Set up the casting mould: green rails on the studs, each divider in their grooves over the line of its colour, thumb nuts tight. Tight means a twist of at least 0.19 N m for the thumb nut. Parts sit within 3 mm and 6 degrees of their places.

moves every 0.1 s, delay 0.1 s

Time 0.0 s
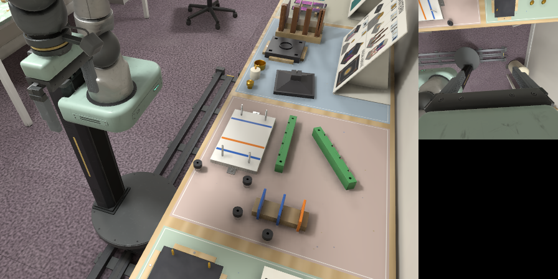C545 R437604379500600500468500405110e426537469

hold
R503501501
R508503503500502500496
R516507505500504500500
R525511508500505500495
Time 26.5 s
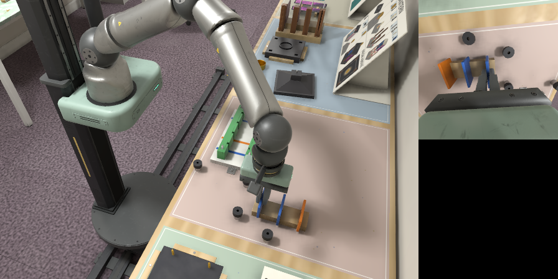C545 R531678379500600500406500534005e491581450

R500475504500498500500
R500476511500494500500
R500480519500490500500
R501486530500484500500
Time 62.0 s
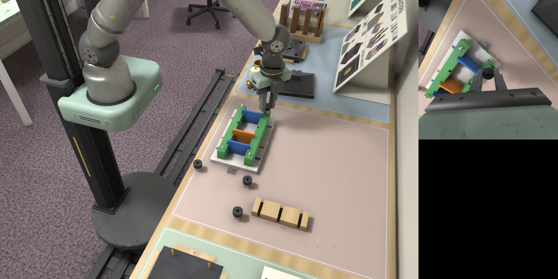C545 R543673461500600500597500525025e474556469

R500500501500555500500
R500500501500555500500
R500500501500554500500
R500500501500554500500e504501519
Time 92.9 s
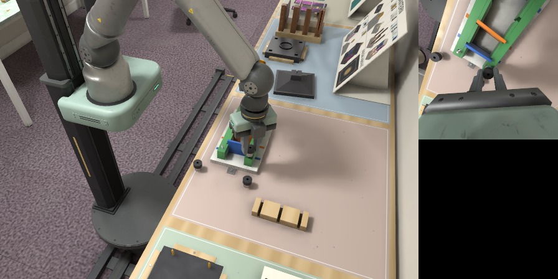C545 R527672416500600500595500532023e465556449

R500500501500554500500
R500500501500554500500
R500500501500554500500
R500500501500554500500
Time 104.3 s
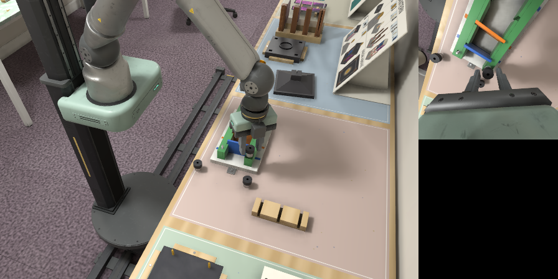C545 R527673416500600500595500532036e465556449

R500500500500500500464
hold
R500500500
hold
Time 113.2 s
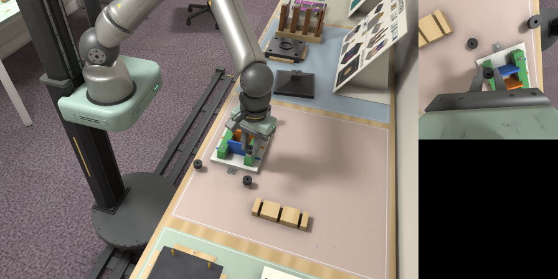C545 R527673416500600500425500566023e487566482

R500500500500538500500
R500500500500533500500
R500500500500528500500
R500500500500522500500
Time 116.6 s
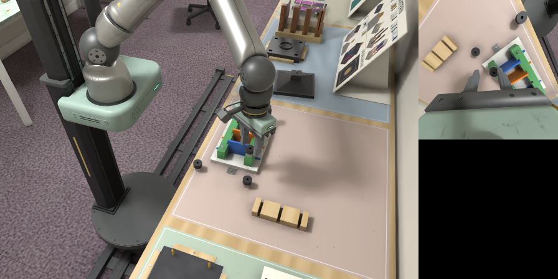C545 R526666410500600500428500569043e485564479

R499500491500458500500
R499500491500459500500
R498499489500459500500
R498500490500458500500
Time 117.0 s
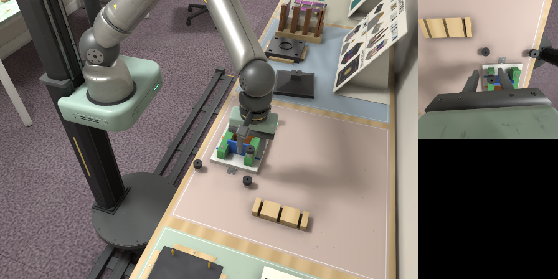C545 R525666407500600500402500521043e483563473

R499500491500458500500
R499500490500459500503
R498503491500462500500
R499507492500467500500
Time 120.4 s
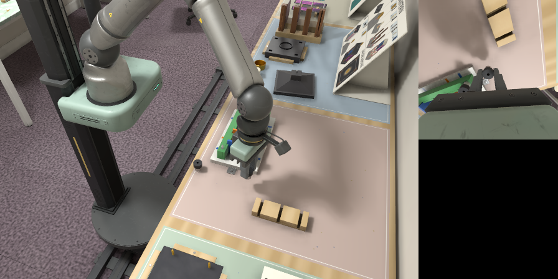C545 R524673399500600500439500421024e480564458

R497474504500488500500
R495482507500481500500
R494488509500474500500
R493494510500467500500e488490502
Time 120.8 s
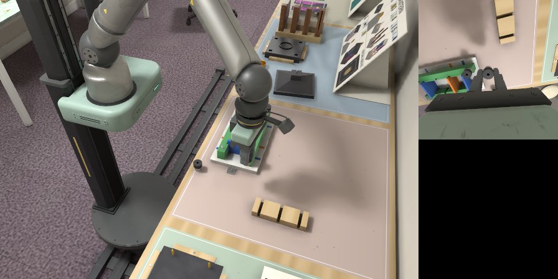C545 R522663402500600500464500407024e472557461

R492498512500463501500
R492500514500461501500
R491500514500461500500
R491500513501461500500
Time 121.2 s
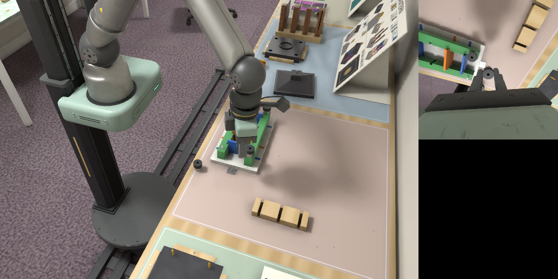C545 R518662407500600500522500402024e466552461

R492500513501461500500
R492500513500461500500
R490500513500461500500
R491499513500461500500
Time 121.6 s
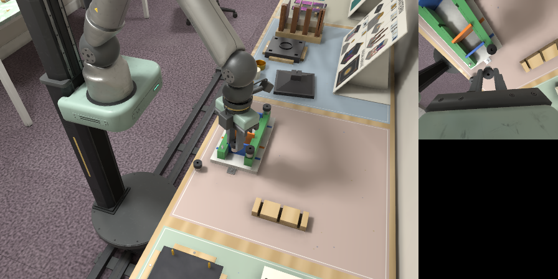C545 R514662413500600500573500432024e460549460

R492500513500461500500
R492500513500461500500
R491500513500461500500
R491501512500464500500
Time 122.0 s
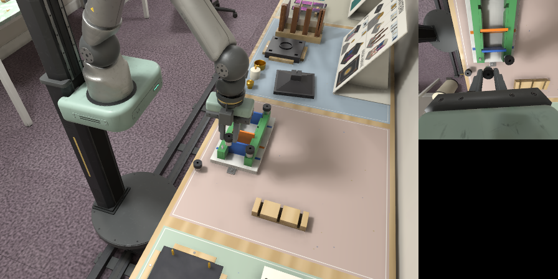C545 R511662418500600500598500478024e456547460

R493503511501469500500
R495506508501475500500
R496508506500482500500e501500501
R498508504500489500500
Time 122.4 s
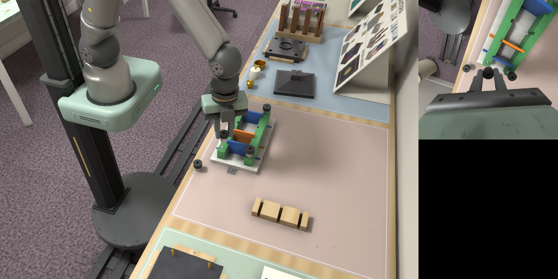C545 R508664422500600500598500522024e452545459

R499508502500495500500
R499507500
R500505500
R500503500
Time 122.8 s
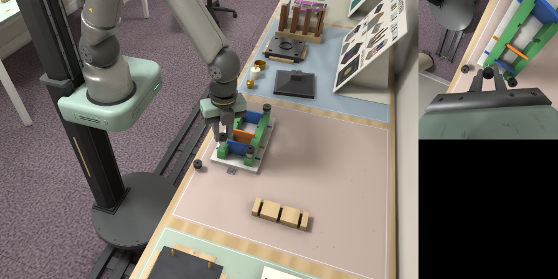C545 R508668423500600500596500529024e454546459

R500502500
R500502500
hold
hold
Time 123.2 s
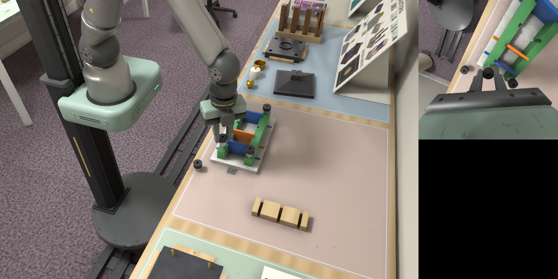C545 R508669423500600500596500529024e454546459

hold
R500500500
R500502500
R500503500
R500504500
R500505500
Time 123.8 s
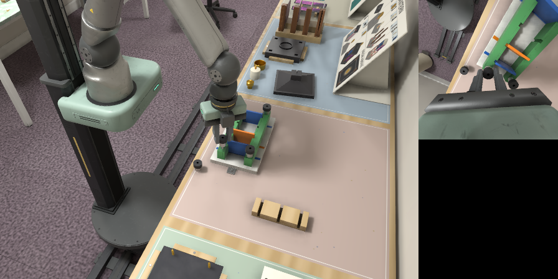C545 R508670423500600500596500529024e454547458

R500505500
R500504500
R500504500
R500505500
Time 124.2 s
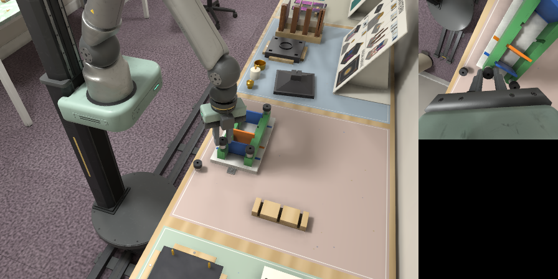C545 R508672423500600500596500529024e456548457

R500505500
R500500500
hold
hold
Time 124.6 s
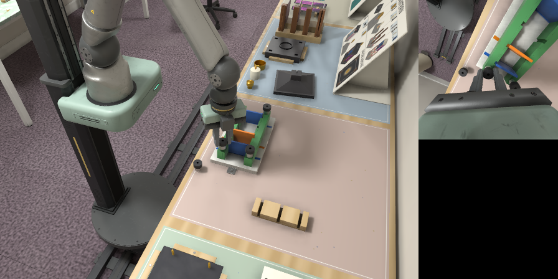C545 R508672423500600500596500529023e456548457

hold
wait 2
R500500500500523500500
R500500500500546500500
R500500501500554500500
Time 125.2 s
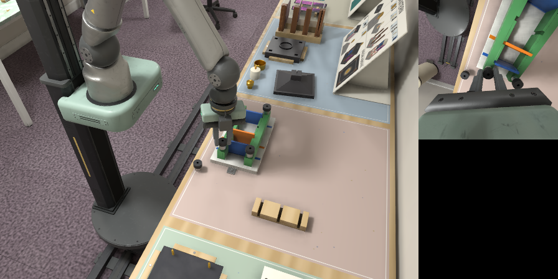C545 R508672423500600500600500505023e456548458

R500500501500554500500
R500500501500554500500
R500500501500554500500
R500500501500555500500e511502515
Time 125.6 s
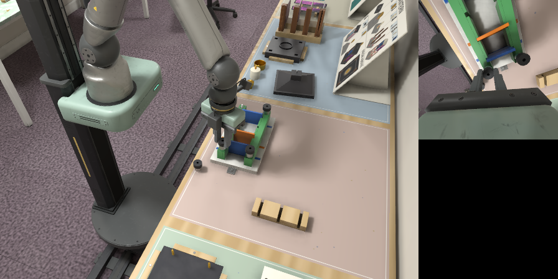C545 R508672423500600500564500423023e460548464

R501500501500555500500
R501500501500554500500
R501500501500554500500
R501500501500555500500
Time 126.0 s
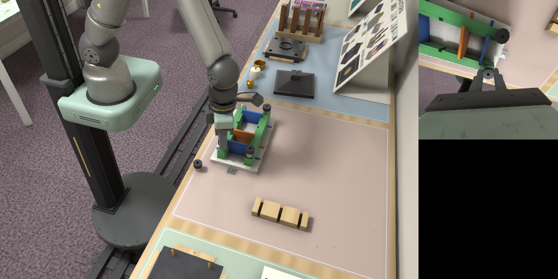C545 R508672423500600500485500401023e464549470

R501500501500555500500
R501500501500554500500
R501500501500554500500e512506516
R501500500500555500500
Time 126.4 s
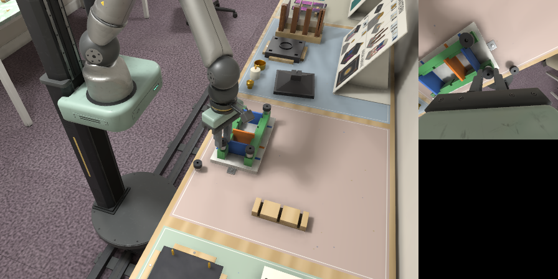C545 R508672423500600500423500436023e468550474

R501500500500555500500
R501500500500554500500
R501500500500554500500e514510518
R501500500500555500500
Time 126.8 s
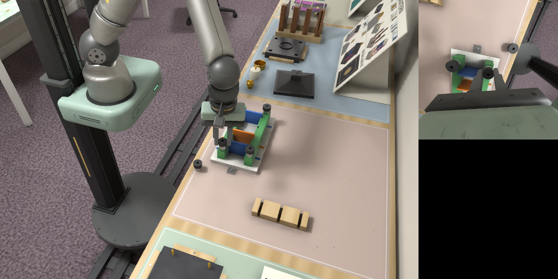C545 R508672423500600500401500515023e473553481

R501500500500555500500
R501500500500554500500
R501500500500553500500
R501500500500548500500e514515517
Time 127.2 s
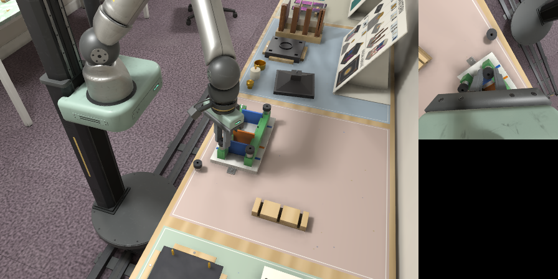C545 R508672423500600500453500588023e480560490

R501500500500541500513
R501500500500524500500
hold
hold
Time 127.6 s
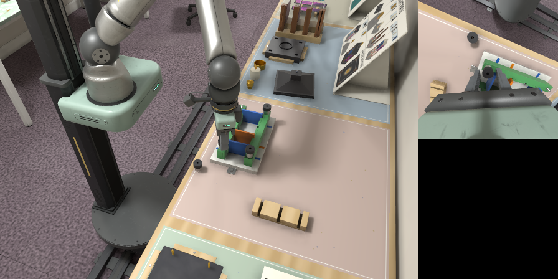C545 R508672423500600500490500600036e484564495

R499500500500496500500
R499500500500477500500
R500500500500456500500
R500500500500447500500
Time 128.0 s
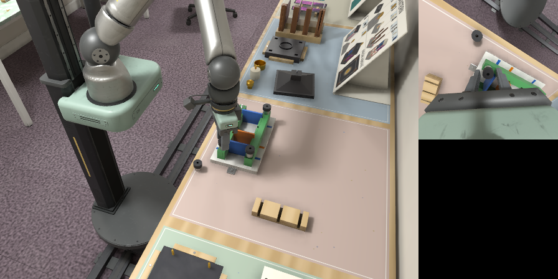C545 R508672423500600500457500590036e481560491

R500500500500446500500
R500500500500446500500e487488485
R500500500500445500500
R500500500500445500500
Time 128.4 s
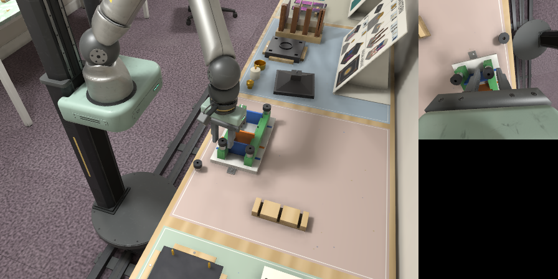C545 R508673423500600500404500528036e475555484

R500500500500446500500
R500500500500446500500
R500500500500445500500e489493486
R500499500500445500500
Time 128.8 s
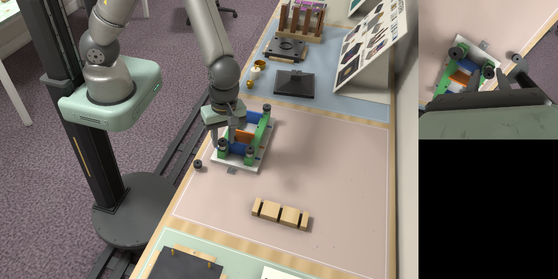C545 R508673423500600500410500457036e470552478

R500500501500446500500
R500500499500446500500
R499500500500446500500
R500500500500446500500
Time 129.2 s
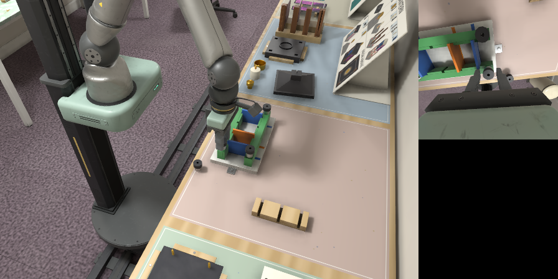C545 R508672423500600500471500404036e466550471

R500500500500445500500e493498489
R500500500500445500500
R500500500500446500500
R500500500500446500500
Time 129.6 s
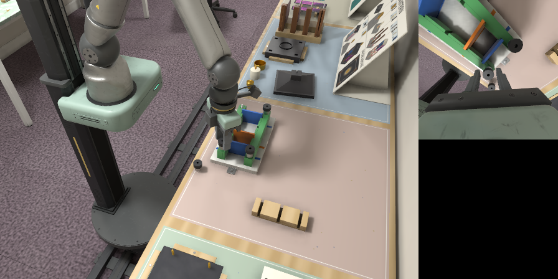C545 R508672423500600500552500414036e462548466

R500500500500446500500
R500499500500445500500
R500500500500446500500
R500500500500451500500
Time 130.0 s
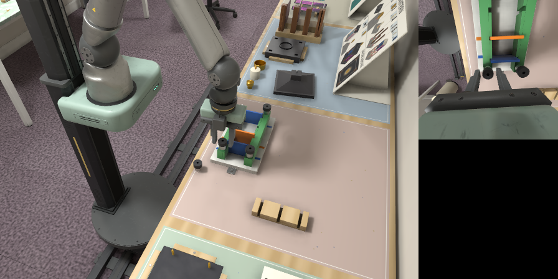C545 R508672423500600500598500481036e458548460

R499500500500460500500e496500495
R500500500500477500500
hold
R500500500500499500500
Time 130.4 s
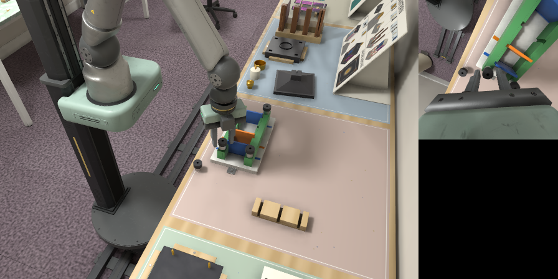C545 R508672423500600500596500529036e456548457

R500500500500500500464
R500500500
hold
hold
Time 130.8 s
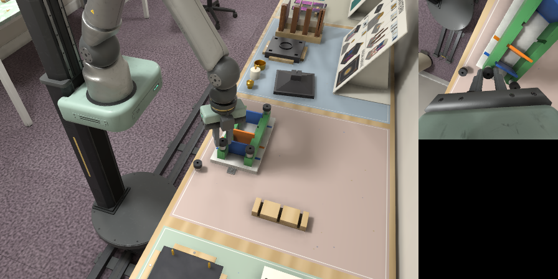C545 R508672423500600500596500529024e456548457

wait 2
R500500501500523500500
R500500501500547500500
R501500501500554500500
R501500501500554500500
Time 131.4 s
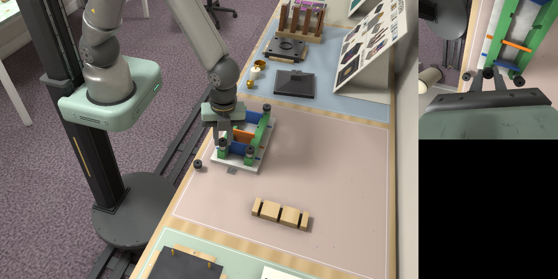C545 R508672423500600500600500495023e457548459

R501500501500555500500
R501500501500555500500
R501500501500555500500
R501500501500555500500e511503514
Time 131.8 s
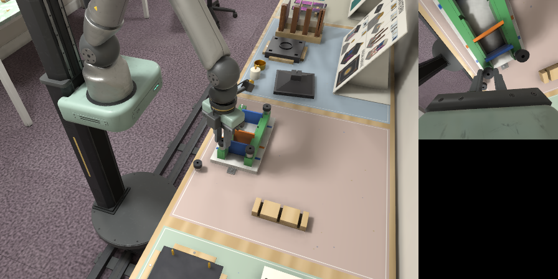C545 R508672423500600500563500423023e460548464

R501500500500555500500
R501500500500555500500
R501500500500555500500
R501500500500555500500
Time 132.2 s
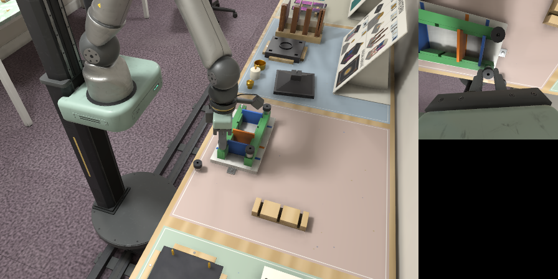C545 R508672423500600500485500401023e464549470

R501500500500555500500e512505516
R501500500500555500500
R501500500500554500500
R501500500500555500500
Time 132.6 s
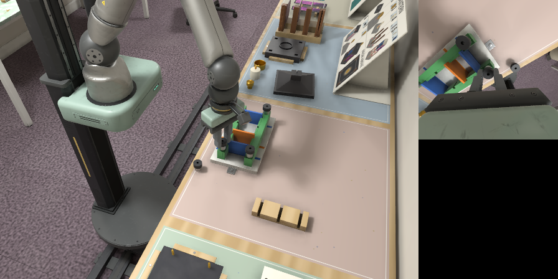C545 R508672423500600500411500454023e470552478

R501500500500555500500
R501500500500554500500e514510519
R501500500500555500500
R501500500499555500500
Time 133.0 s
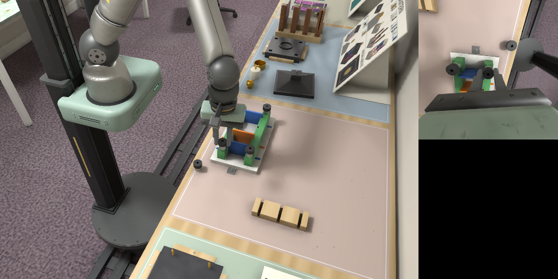C545 R508672423500600500403500525023e474555483

R501500500499554500500
R501500500500553500500
R501500500500549500500e515515517
R501500500500541500513
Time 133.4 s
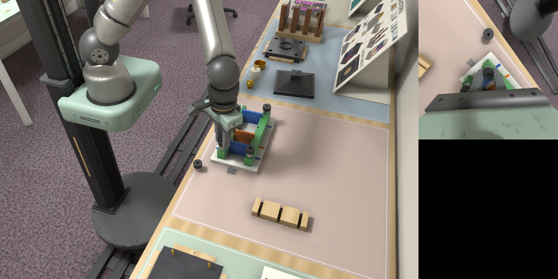C545 R508672423500600500453500588023e480560491

R501500500500524500500
hold
R499501500
R499501500500496500500
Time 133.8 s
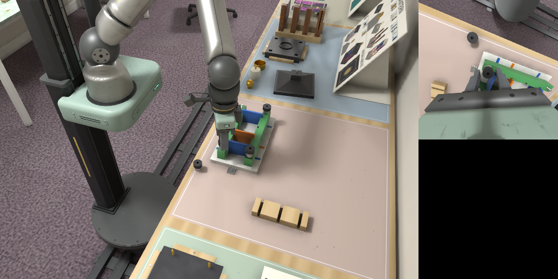C545 R508672423500600500490500600036e484564495

R500500500500477500500
R500500500500456500500
R499500500500447500500
R499500500500445500500e486487484
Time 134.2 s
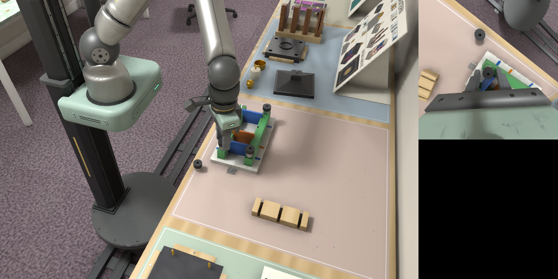C545 R508673423500600500457500590036e481560491

R500499500500445500500
R500500500500446500500
R500500500500446500500
R500500500500445500500
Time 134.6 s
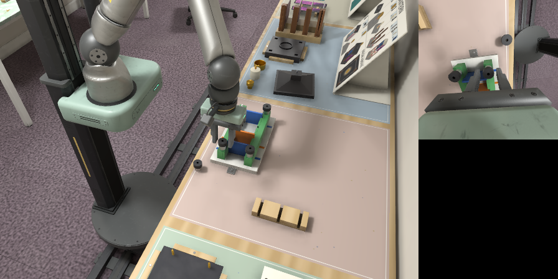C545 R508673423500600500402500519036e473554481

R500499500500445500500
R500500500500446500500e490494486
R500500500500446500500
R500500500500445500500
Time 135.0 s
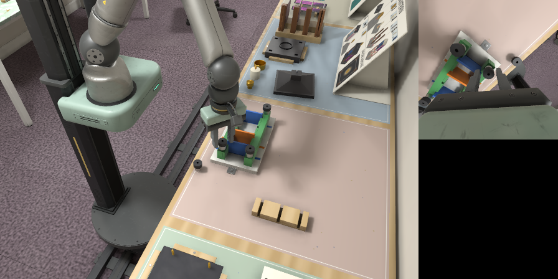C545 R508673423500600500420500439036e468551475

R500499499500446500500
R500500500500446500500
R500500501500445500500
R499500500500445500500e493498490
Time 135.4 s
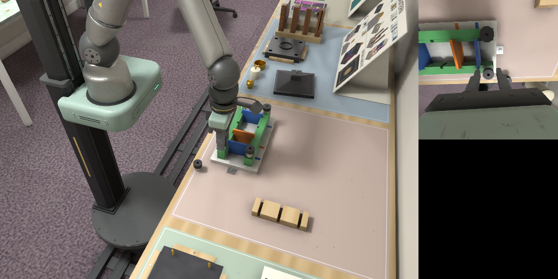C545 R508673423500600500481500402036e464549470

R500500500500446500500
R501500500500446500500
R500500499500446500500
R500500500500446500500
